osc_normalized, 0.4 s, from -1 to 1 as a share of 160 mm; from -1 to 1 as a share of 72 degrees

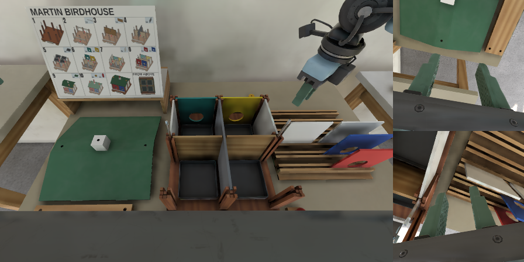R 498 -282 1006, 0 0 -100, 60 -80 0, 30. L 424 410 1103, -1 1 -100, -100 -2 1, 50. Base. Head 0 56. Camera 177 0 1318, 57 0 -82, 0 -100 0

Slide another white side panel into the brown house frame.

[-0.007, -0.154, 0.003, 0.001, 0.000, 0.218, 0.45, 0.000, 0.000, 0.000, 0.000, 0.000, 0.000, 0.09, 0.000, 0.000, 0.000, 0.000, 0.000]
